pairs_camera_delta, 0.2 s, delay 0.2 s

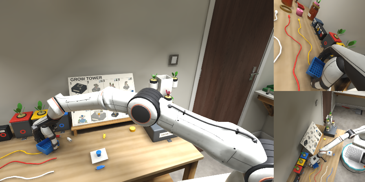R -476 279 776, -3 92 39, -90 -19 40, 88, tips 21 11 177, 33 121 178, 9 121 178, -14 57 94, -30 56 85. Base. Camera 616, 3 -92 -39

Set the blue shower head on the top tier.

position x=+0 y=+3 z=+1 rotation rx=+0.1 ry=+0.0 rz=+0.1 grip=-8 thumb thumb_x=+0 thumb_y=+6 thumb_z=+0 index index_x=+0 index_y=-6 index_z=+0 middle middle_x=+0 middle_y=-5 middle_z=+0 ring ring_x=+0 ring_y=+0 ring_z=+0 little little_x=+1 little_y=+1 little_z=-1 | base forward=+0 left=+0 turn_left=+0.0
